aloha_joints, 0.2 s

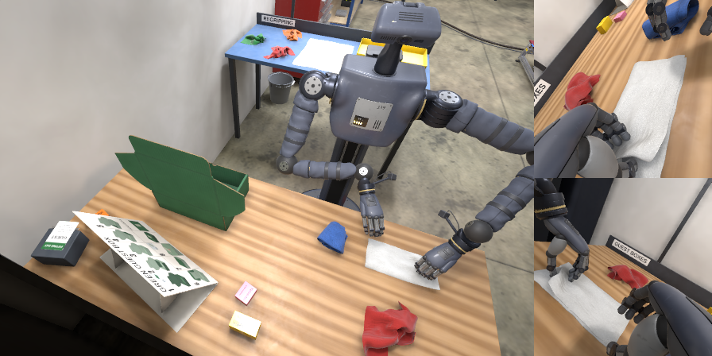R joints 29 11 -83 114 -23 -76 79, 384 136 66, 30 32 -90, 90 21 37, 40, tips 15 19 124, 21 75 125, 4 75 125, -12 75 122, -28 77 109. L joints 83 73 -120 104 96 -19 -26, 458 322 22, 0 0 -100, -70 71 0, 26, tips 15 -25 124, 21 -66 126, 4 -67 126, -12 -66 122, -27 -71 109. Torso joints 724. Base. Camera 1003 -134 962, -62 -18 -76, -30 95 2
[1.442, 1.277, -2.098, 1.812, 1.673, -0.332, -0.451, 0.27, 0.015, -0.025, 0.124, 0.021, -0.066, 0.126, 0.004, -0.067, 0.126, -0.012, -0.066, 0.122, -0.027, -0.071, 0.109, 0.501, 0.187, -1.449, 1.985, -0.404, -1.331, 1.379, 0.42, 0.015, 0.019, 0.124, 0.021, 0.075, 0.125, 0.004, 0.075, 0.125, -0.012, 0.075, 0.122, -0.028, 0.077, 0.109, 0.724, 0.000, 0.000, 0.000]

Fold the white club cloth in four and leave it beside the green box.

[1.442, 1.277, -2.098, 1.812, 1.673, -0.332, -0.451, 0.18, 0.015, -0.030, 0.124, 0.021, -0.060, 0.126, 0.004, -0.061, 0.126, -0.012, -0.061, 0.122, -0.027, -0.066, 0.109, 0.501, 0.187, -1.450, 1.985, -0.404, -1.330, 1.379, 0.42, 0.015, 0.019, 0.124, 0.021, 0.075, 0.125, 0.004, 0.075, 0.125, -0.012, 0.075, 0.122, -0.028, 0.077, 0.109, 0.724, 0.000, 0.000, 0.000]
